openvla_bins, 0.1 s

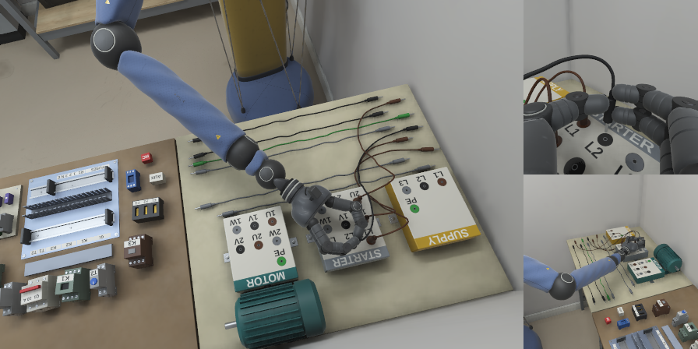R 224 154 712, 77 59 -27, -64 71 -29, 2, tips 0 -13 158, 15 11 160, -15 12 160. Camera 846, -9 -39 -92

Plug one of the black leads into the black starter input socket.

128 128 128 128 128 128 0 128 128 128 128 128 128 128 128 128
